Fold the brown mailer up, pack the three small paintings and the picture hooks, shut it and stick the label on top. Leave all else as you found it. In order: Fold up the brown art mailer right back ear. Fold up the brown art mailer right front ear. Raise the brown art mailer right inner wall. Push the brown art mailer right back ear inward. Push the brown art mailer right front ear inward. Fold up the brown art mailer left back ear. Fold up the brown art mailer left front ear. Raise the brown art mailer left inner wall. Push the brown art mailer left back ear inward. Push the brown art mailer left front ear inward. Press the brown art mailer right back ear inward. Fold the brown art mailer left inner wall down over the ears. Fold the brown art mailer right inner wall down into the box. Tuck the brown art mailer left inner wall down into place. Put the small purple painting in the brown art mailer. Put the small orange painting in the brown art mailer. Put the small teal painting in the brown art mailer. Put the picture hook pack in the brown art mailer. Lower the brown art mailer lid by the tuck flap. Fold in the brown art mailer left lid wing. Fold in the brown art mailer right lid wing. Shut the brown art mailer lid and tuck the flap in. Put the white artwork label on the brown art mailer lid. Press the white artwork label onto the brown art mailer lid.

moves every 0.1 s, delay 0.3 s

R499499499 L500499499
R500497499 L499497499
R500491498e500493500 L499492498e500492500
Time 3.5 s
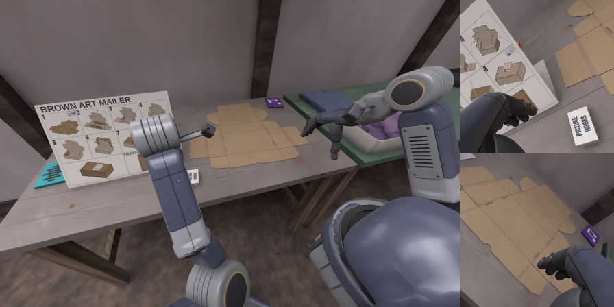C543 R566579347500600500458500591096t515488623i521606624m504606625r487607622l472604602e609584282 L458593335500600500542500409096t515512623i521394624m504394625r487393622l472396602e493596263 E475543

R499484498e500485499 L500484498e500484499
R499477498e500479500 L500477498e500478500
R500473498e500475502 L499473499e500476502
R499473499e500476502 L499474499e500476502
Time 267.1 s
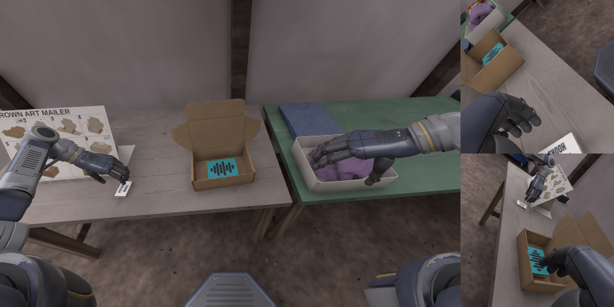C548 R567580308487599504406486530096t515484621i521609622m504610624r487611619l472609599e626567238 L386634336502600500400502499066t515494624i521413625m504413625r488412622l473412610e382585268 E500548

L503513500
L504521501500501500500
L504526501500502500500e505505505
L503526500
L501521500
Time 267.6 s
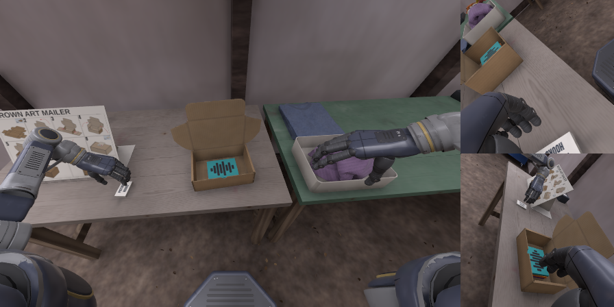C548 R567580308487599504406486530096t515484621i521609622m504610624r487611619l472609599e626567238 L386637336502600500400502500066t515494624i521413625m504413625r488412622l473412610e383586269 E500548

L501515499
L501510499
L500504499
hold
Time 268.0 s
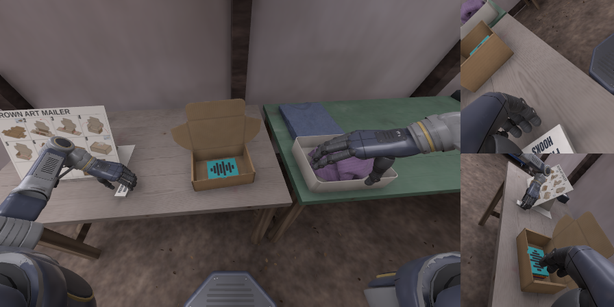C548 R567580308487599504406486530096t515484621i521609622m504610624r487611619l472609599e626567238 L387648337502600499400502502066t515494624i521413625m504413625r488412622l473412610e385589271 E500548

hold
hold
Lt500495500i500505500m500505500r500505500l500502500
Ll500502500
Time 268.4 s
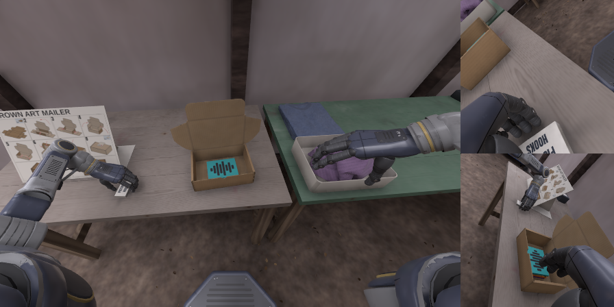C548 R566580308487599504406486530096t515484621i521609622m504610624r487611619l472609599e626567238 L387650337501600500400501502066t515494624i521413625m504413625r488412622l473412610e385590271 E500548

Li500505500m500505500r500505500l500501499
Lt500495500i500505500m500505500r500505500l499498499
Lt500495500i500505500m500505500r500505500l499497498
Lt500499500i500505500m500505500r500505500l499495498
Li500505500m500505500r500505500l499492498
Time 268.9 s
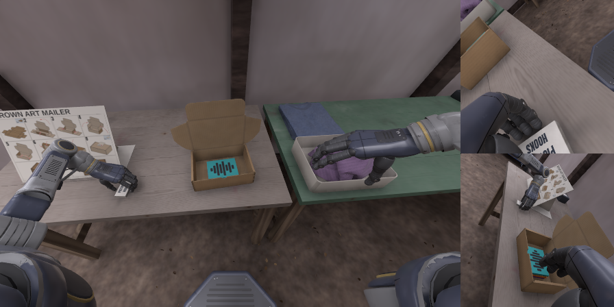C548 R567580308487599504406486530096t515484621i521609622m504610624r487611619l472609599e626567238 L387650337501600500400501501061t515493624i521417625m504417625r488417622l474417611e385590271 E500548

Li500505500m500505500r500505500
Li500505500m500505500r500505500
Li500505500m500505500r500505500
Li500505500m500505500r500505500
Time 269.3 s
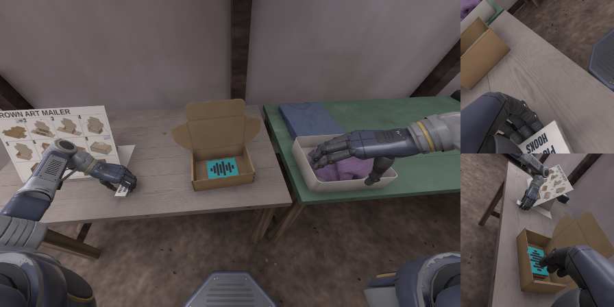C548 R567580308487599504406486530096t515484621i521609622m504610624r487611619l472609599e626567238 L387650337501600500400501502055t515492624i521423625m504422625r488423622l473415610e385590271 E500548

Li500505500m500505500r500505500
Li500505500m500505500r500505500
Li500506500m500505500r500505500
Li500506500m500505500r500505500
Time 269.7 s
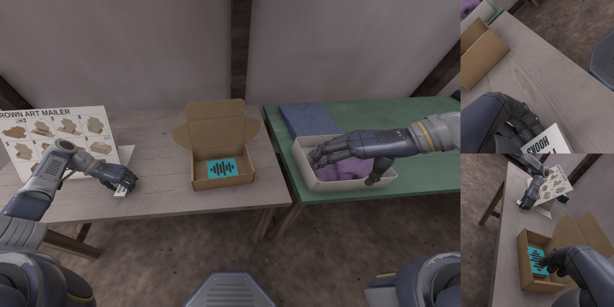C548 R567580308487599504406486530096t515484621i521609622m504610624r487611619l472609599e626567238 L387650337501600500400501502050t515493624i521428626m504429625r488429622l472410609e385590271 E500548

Li500507500m500505500r500505500
Li500508499m500505500r500505500
Li500508499m500500499r500505500
Li500508499r500501500
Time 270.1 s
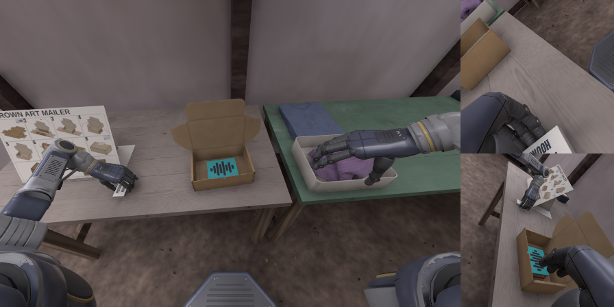C548 R566580308487599504406486530096t515484621i521609622m504610624r487611619l472609599e626567238 L388650337502600500400502502045t515493624i521432626m504434625r488435622l472410609e385590271 E500548

Lt500492500i500503499m500502499r500501500
Lt500487500i500505499m500504500r500502499
Lt500483499i500507497m500505499
hold
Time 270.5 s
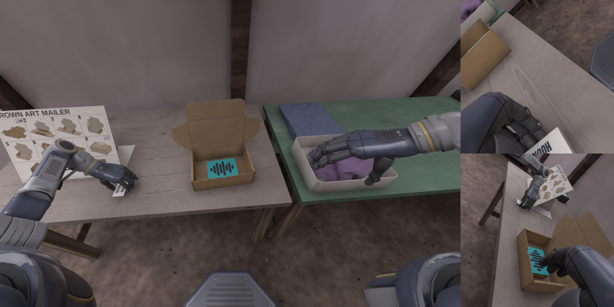C548 R566580308487599504406486530096t515484621i521609622m504610624r487611619l472609599e626567238 L388650337502600500400502502043t515494624i521436626m504436625r488439622l472410609e385590271 E500548

Lt500485499
hold
hold
L499498499
L499493499
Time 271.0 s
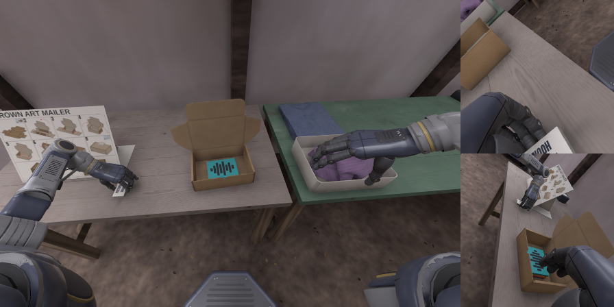C548 R566580308487599504406486530096t515484621i521609622m504610624r487611619l472609599e626567238 L387650337501600500400501502040t516492624i522436625m504437625r488439622l472410609e385590271 E500548

L500481499
L502470499
L510464500
L521465502500499500500e495493495
L535472505500498500500e498498496
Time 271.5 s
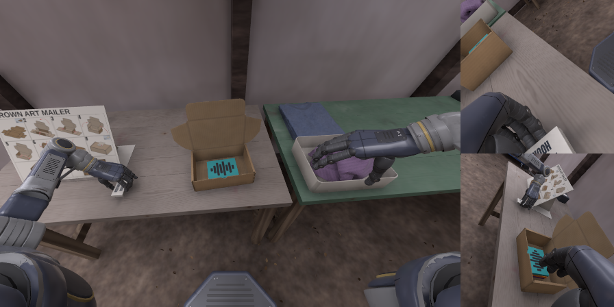C548 R567580308487599504406486530096t515484621i521609622m504610624r487611619l472609599e626566238 L388648337502600500400502501040t516492624i522436625m504437625r488439622l472410609e385589270 E500548

L547482508500497499500e502505500
L555488510500497499500e506509504
L558490509500497500500e508509508
L558490509500497500500e509507510
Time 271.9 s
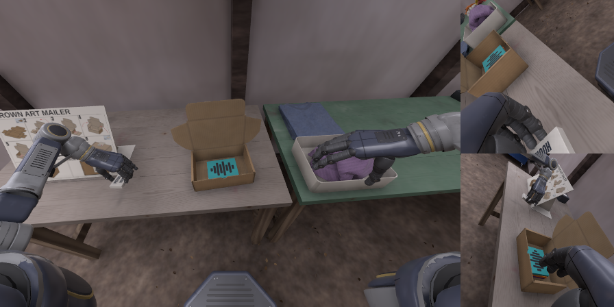C548 R567580308487599504406486530096t515484621i521609622m504610624r487611619l472609599e626567238 L396633338501600500400501500040t515491624i522436625m504437625r488441621l472410609e383587268 E500548

L558491509500497499500e510505514
L558491510501497499500e511503517
L558491510501497500500e512501520
L557491509500497500500e514500523
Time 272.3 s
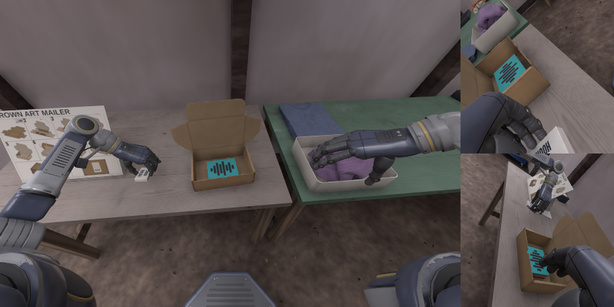C548 R567580308487599504406486530096t515484621i521609622m504610624r487611619l472609599e626567238 L421628343501600500400501495040t515491624i522436625m503437625r488441621l472410609e386590271 E500548

L557491509500497499500i499507498m501505498e516498525
L556492509500497499500e518497525
L554494509501497500500e520496526
L552496508501497500500e522497525
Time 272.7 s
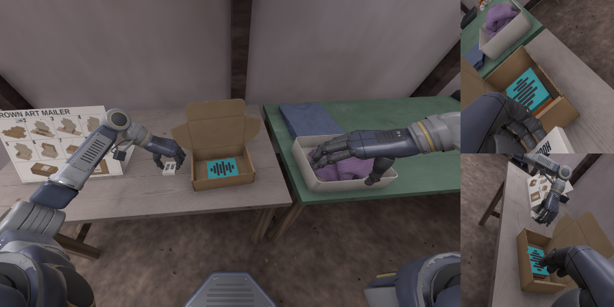C548 R567580308487599504406486530096t515484621i521609622m504610624r487611619l472609599e626566238 L446624348501600500400501491040t515491624i522436625m503437625r488441621l472410609e391590280 E500548

L549499508500497499500e523497523
L545500508500497499500
L540501507
L531501504501499500500
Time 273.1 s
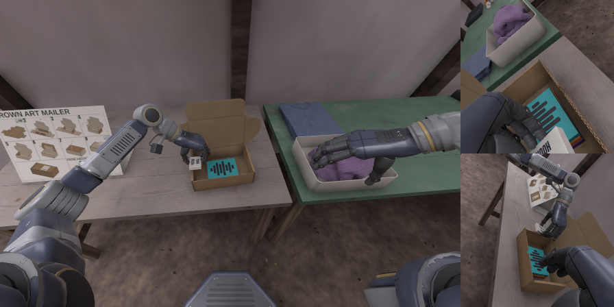C548 R566580308487599504406486530096t515484621i521609622m504610624r487611619l472609599e626566238 L470622352501600500401501487040t515491624i521436625m504437625r488441621l472410609e399589291 E500548

L520500502501499500500
L509499500t502487499
hold
hold
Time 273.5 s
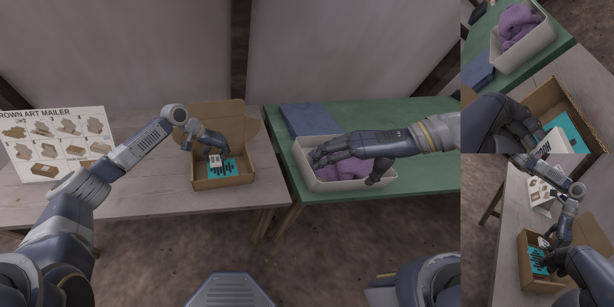C548 R566580308487599504406486530096t515484621i521609622m504610624r487611619l472609599e626567238 L488623355501600500401501484040t515491624i521436625m504437625r488441621l472410609e409588299 E500548

hold
hold
L499500499
hold
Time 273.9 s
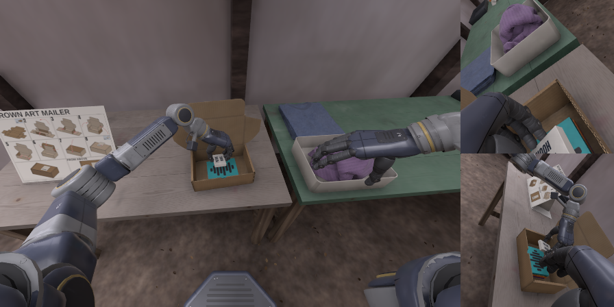C548 R566580308487599504406486530096t515484621i521609622m504610624r487611619l472609599e626567238 L490622356501600500401501483040t516491624i521436625m504438625r488441621l472410609e410588300 E500548

L498500499
hold
hold
hold
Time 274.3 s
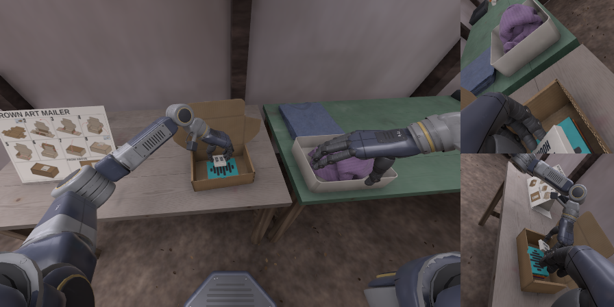C548 R566580308487599504406486530096t515484621i521609622m504610624r487611619l472609599e626567238 L490623356502600500401502483039t516491624i521435626m504439624r488441621l472410609e410588300 E500548

L499504501
L499509502t499487499i499508498
L499518503500499500500e502505499
L499524504
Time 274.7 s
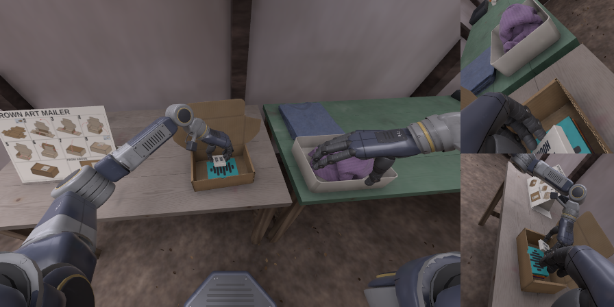C548 R566580308487599504406486530096t515484621i521609622m504610624r487611619l472609599e626567238 L490623356502600500401502483039t516491624i521435626m504439624r488441621l472410609e410588300 E500548

L498526503
L499525501
L499521499
L499515499
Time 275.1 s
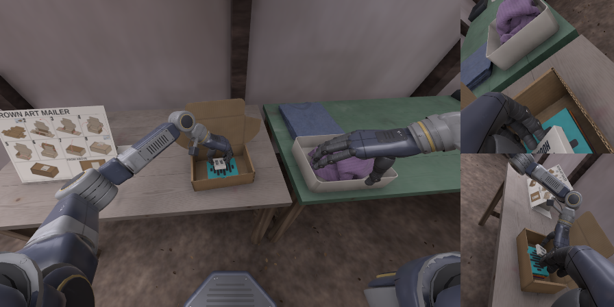C548 R566580308487599504406486530096t515484621i521609622m504610624r487611619l472609599e626566238 L490631358501600500402501482039t515490624i521435626m504439625r488441621l472410609e411590300 E500548

L499510499t501487499i500507499m500507498
L498511499
Lt500485499m500505500
hold
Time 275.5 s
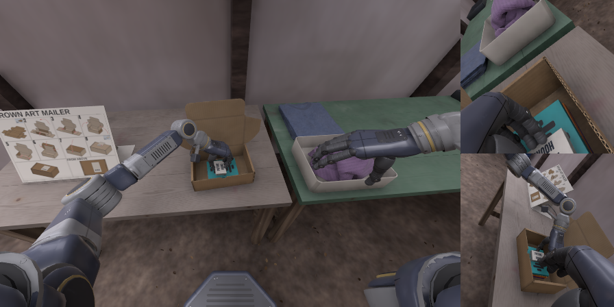C548 R566580308487599504406486530096t515484621i521609622m504610624r487611619l472609599e626567238 L490638358502600501402502482036t515490624i520440624m504438624r488441621l472410609e413594298 E500548

hold
hold
hold
Re499511505
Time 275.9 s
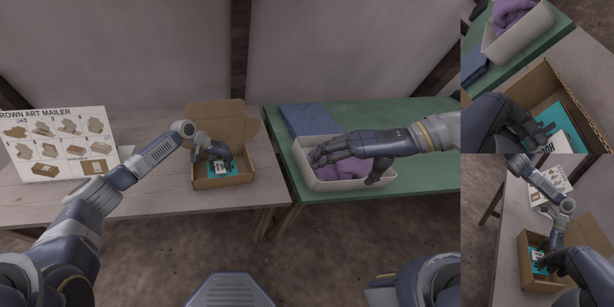C548 R566580308487599504406486530096t515484621i521609622m504610624r487611619l472609599e626567239 L490638359503600501402503482036t515491624i520441625m504439625r488441621l472410609e413595299 E500548

Re497522512
Re495526516
Re496520512
hold
L497511499
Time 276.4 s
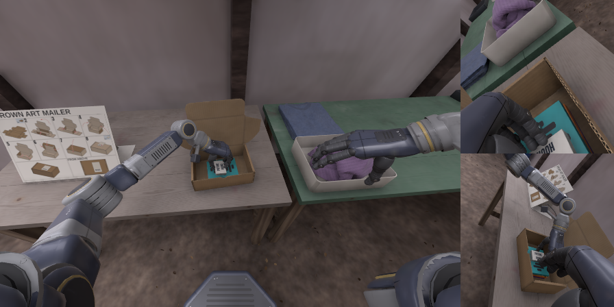C548 R566580308487599505406486530096t515484621i521609622m504610624r487611619l472609599e625571241 L490638359503600501402503482036t515491624i520441625m504439625r488441621l472410609e413595299 E500548

hold
hold
R492498506500503500500t500506503i500495503m500494502r500494502l501493504 Lt500490499i500503499m500503499
R483496513501506501500t500512503i500489503m500488501r500488502l501489507 Lt500498500i500501500m500501500
R472493523502510502500t500512503i500488503m500488501r500488502 Lt500501500i500499500m500499500r500499500l500499500
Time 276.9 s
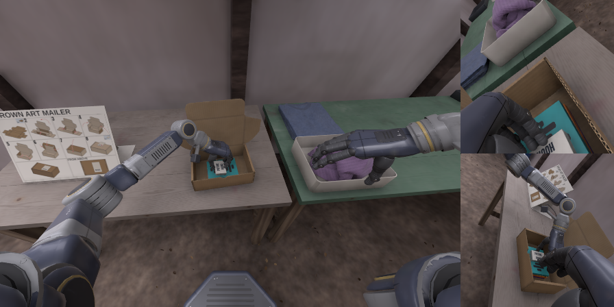C548 R566580308487599505406486530096t515484621i521609622m504610624r487611619l472609599e624576245 L490638359503600501402503482036t515491624i521442625m504439625r488441621l472410609e413595299 E500548

R462491530503514502500t500509501m500488500r500489501l500495503 Lt500502500i500497500m500497500r500497500l500498499
R456490535503517502500t500503500i500489500m500487500r500487500l500498501 Lt500502500i500495501m500495501r500496500l500496499
R453489537504518503500i500488500m500487500r500488500l500494503e497472535 Lt500503500i500490501m500491501r500492500l500494498
R452488538504518503500t500509500i500489500m500488500r500489500l500491503e496466536 L496506499t500510500i500473502m500480501r500480501l500490495
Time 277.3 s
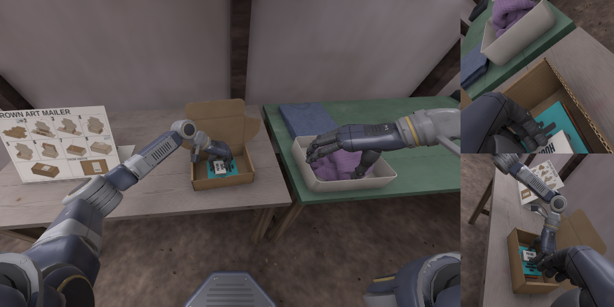C548 R560578314486599507409484538091t515494624i521599625m504599625r488601621l472599605e624574249 L490638359503600501402503482037t515493624i520442624m504440624r488441621l472409609e413595299 E500548

R452488538504519503500t500513500i500488500m500488500r500488500l500492503 L496502499t500508500i500468502r500481501l500491496
R452488538504519503500t500513500i500488500m500488500r500488500l500489501 L498491499t500502500i500468499m500485500l500495498
R452488536505518503500t500512500i500489500m500495500r500490500l500486500 L499476498t500495500i500490499m500492500r500491499l500498499
R452488535505518503500t500512500i500495500m500496500r500495500e466474552 L499465494500498499500t500493500i501501500l500502501e492486504
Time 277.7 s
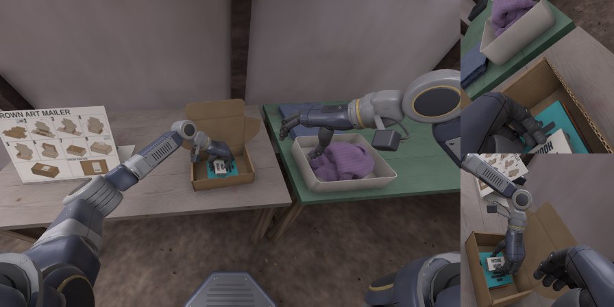C548 R541574330485598515422479559072t515498624i521586625m504585625r488587622l472593608e623563264 L490639359502600501402502482051t515498624i520434624m504430625r488431622l472404607e413595298 E500548

R452488536505519503500t500502500m500499500r500497500l500493500e458481554 L498457491499496496500t500493500i500507501l500504502e488485502
R452488537504519503500t500510499i500494499m500495500l500498500e451480550 L495451490497490492500t500494500i500505501l500505502e483490495
R452488538504519503500t500503500i500498500m500499500e446478544 L490447490495483487500l500506503e479497487
R453489538505519503500t500504500e441480538 L482448490493477482500l500506502e476506477
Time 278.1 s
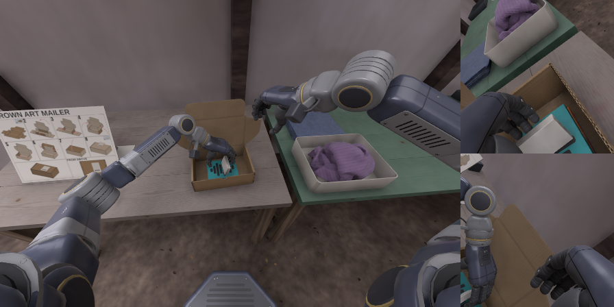C548 R520569346487596524442473577045t515515624i521574625m504575625r488574622l472577609e613548285 L489631357502600500402502481072t515498624i521409624m504414626r488415622l472401605e411591298 E500548

R454490536505518503500t500506500i500497500m500499500e439486532 L473454491492473479500l500505502e474514467
R461498533504515502500t500501500i500501500m500500501e445494525 L460469490492471478500e474525454
R470507529503512502500e455502518 L449484489492471478500e480534442
R483513521502508501500m500501500 L442494488492471478500l500501500e490539434
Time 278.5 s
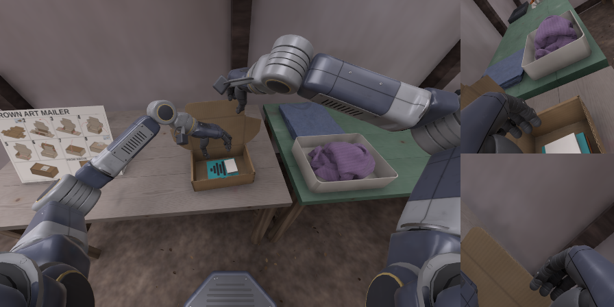C548 R500564363490594532466467588036t515520624i521571625m504572625r488573622l472575609e590539304 L486609353521598497411518458064t516493624i521414625m504414626r488413621l472408608e402590292 E500548

R493514512 L440500488492471478500e501539434
R500509505 L441502491492471478500e511535441
L445504498491471478500e518529453
L454506513491471478500e519521473
